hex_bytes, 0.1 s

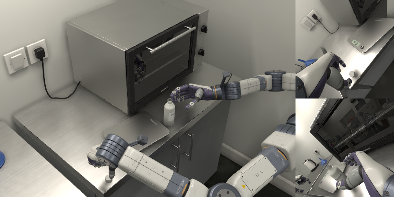R 134 823 1022, -74 20 -64, -66 -6 75, 68, tips 15 5 125, 21 89 126, 4 89 125, -12 89 122, -28 90 109. L -130 847 694, 0 100 0, 49 0 -87, 26, tips 15 -18 124, 15 -75 126, 7 -43 74, -10 -40 66, -22 -39 60. Camera 909, 0 62 78, 100 0 0

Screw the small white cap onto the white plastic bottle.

80B80A8848008008005557FE81E8008007D78008007C98008007C28008007C18008027F5869800800800C527FF7CE8008018337F3800800800800800800800800800
